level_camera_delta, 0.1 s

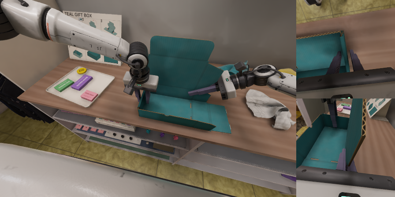R 216 403 357, -81 57 18, 22 1 98, 2. L -22 426 328, 3 99 13, -97 0 23, 32. Base. Head 11 52. Camera 462, 0 78 62, 100 0 0

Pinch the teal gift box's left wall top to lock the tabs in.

R501501501501500500498 L497455491500495500508 B500500500 E501499
